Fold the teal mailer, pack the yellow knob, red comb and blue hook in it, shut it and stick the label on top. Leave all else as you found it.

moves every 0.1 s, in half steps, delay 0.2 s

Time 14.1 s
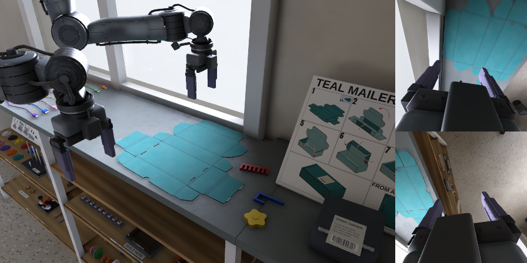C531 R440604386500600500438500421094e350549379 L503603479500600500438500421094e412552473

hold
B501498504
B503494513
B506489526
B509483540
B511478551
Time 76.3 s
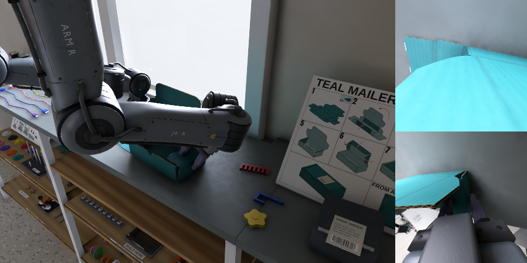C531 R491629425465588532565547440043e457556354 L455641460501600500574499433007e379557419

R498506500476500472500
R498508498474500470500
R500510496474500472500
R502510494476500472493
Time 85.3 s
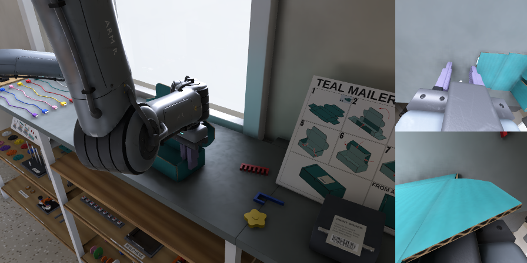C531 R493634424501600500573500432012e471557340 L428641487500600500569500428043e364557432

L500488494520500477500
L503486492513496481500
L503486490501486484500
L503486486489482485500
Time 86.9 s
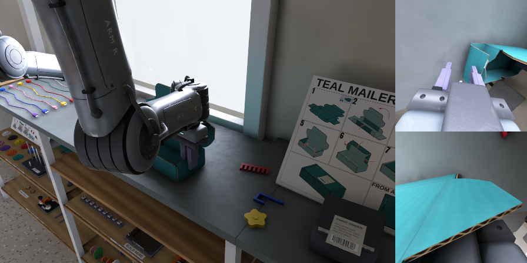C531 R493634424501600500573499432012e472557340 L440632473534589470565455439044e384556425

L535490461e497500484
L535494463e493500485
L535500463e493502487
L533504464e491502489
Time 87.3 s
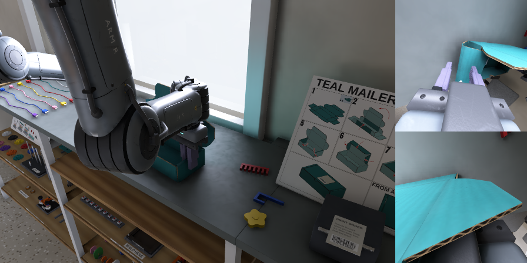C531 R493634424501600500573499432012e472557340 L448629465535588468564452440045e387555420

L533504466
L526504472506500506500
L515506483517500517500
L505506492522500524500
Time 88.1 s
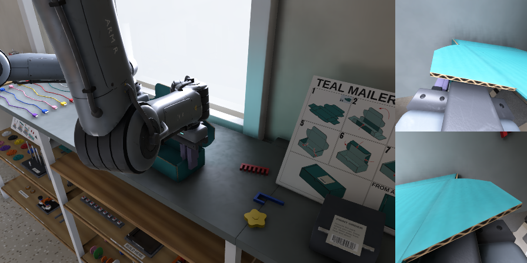C531 R493634424501600500573499432012e472557340 L457630457518597484571476434045e378557418

L490506505526500528500
L485504509526500528487
L485504509526500530500
L485502509522500526500
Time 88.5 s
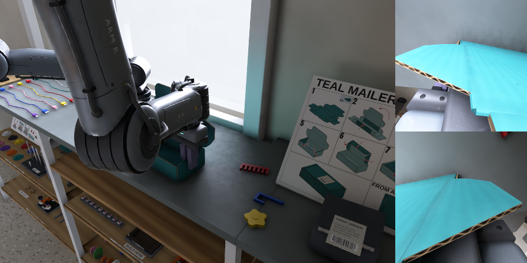C531 R493634424501600500573499432012e472557340 L456632458497600504573505432045e374557430

L489500507
L492502505504500504500
hold
L496502502500502500467
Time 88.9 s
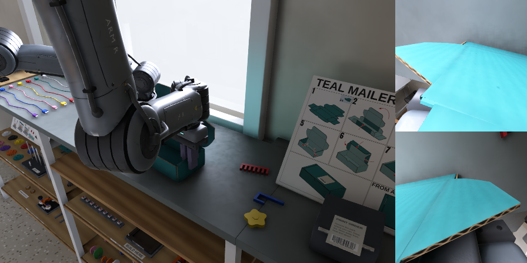C531 R493634424501600500573499432012e472557340 L454632459483597516572523434033e378555438

hold
hold
L494502502500500502500
L494502500498500500500
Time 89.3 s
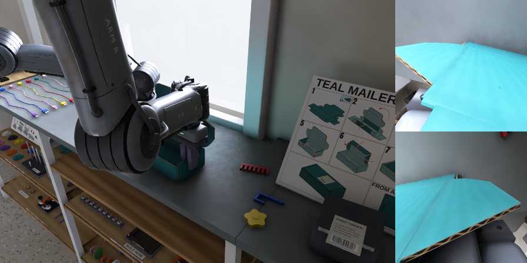C531 R493634424501600500573499432012e472557340 L454632459484597516572523434019e378555438

L496500500491500491500
L496500500483502483500
L496500500481502481500
L498506498483500483500
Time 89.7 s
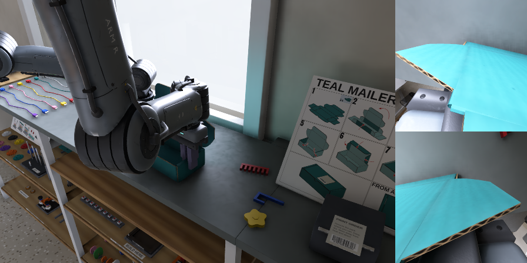C531 R493634424501600500573499432012e472557340 L454632459490599510573514433013e376556436

L494514498
L492520495
L492520495500500500500
L492520495
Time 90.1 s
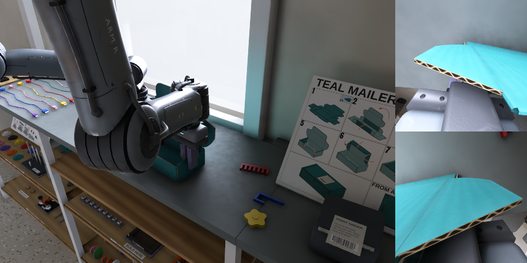C531 R493634424501600500573499432012e472557340 L454632459500600500573500432008e373557429

hold
hold
L492522495500500500506
L494524496
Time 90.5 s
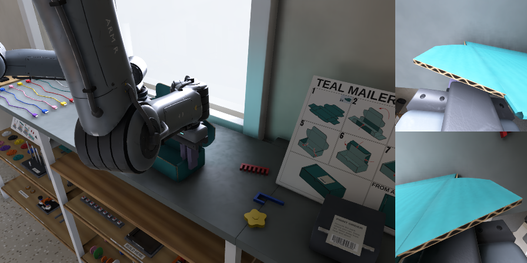C531 R493634424501600500573499432012e472557340 L454632459500600500574500432009e373557429

L492526495
L492528495
L492524495498500502506
L492518495496500500500
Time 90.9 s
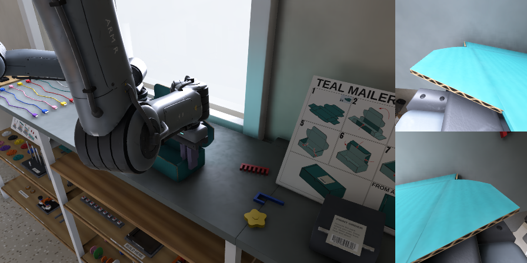C531 R493634424501600500573499432012e472557340 L454633459501600501574500432010e372557430

L494516496491500491500
L494518494483500483500
L492522493487500487506
L488526493494500496506
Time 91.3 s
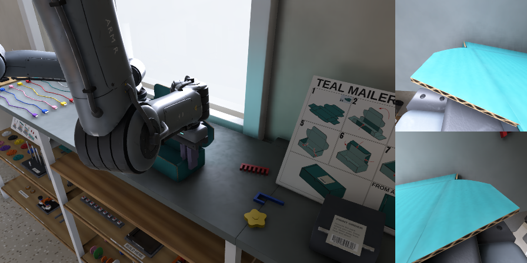C531 R493634424501600500573499432012e472557340 L454634459505600497573494432011e373557428

L488526493498500500506
L488526493498500500506
hold
L488524493498500500506
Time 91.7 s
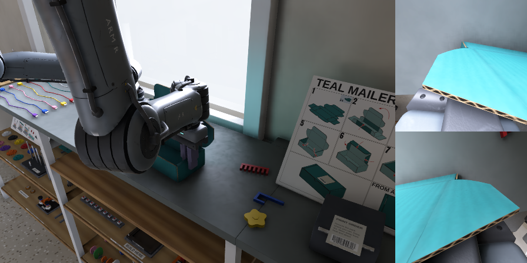C531 R493634424501600500573499432012e472557340 L454634459509599493573489433013e372557426

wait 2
R496508496 L492512495
R498502498500500502516 L496504498498500502515
R498500500 L498502498
L504496500
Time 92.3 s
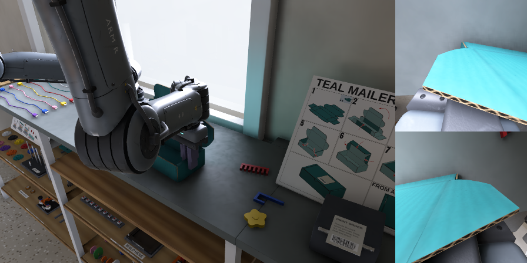C531 R493634424501600500573499432012e472557340 L454634459510599493573488433013e372557425

hold
hold
hold
R500496500500500500504 L500494500500500500505
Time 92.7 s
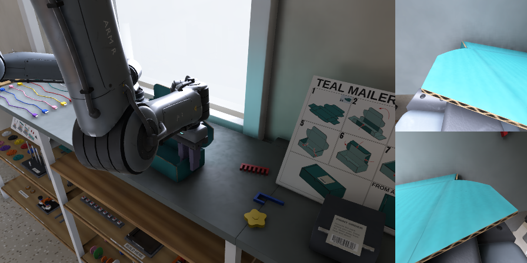C531 R492634424500600500573500432028e471557341 L454634459509599492573488433028e373557425

R500468500 L500462500508500507500
R504442496500500500514 L494434506513504515500
R526442476500496500500 L470436528511516513500
R550456452500492500513 L444452550508526507500
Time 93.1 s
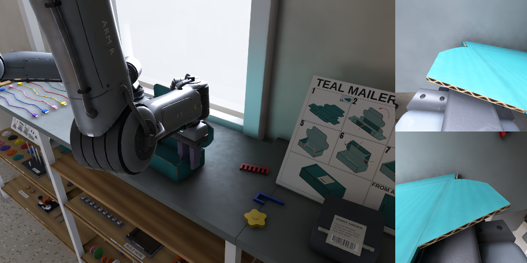C531 R493631423500600500573500432032e470557340 L454631459507600494573491432028e373557425

R565474433500488500500 L427468561504534504500
R572490425498486500507 L427478563502538502500
R574502423498484500500 L450484552500538500500
R572510423500482500500 L471488538500538500497
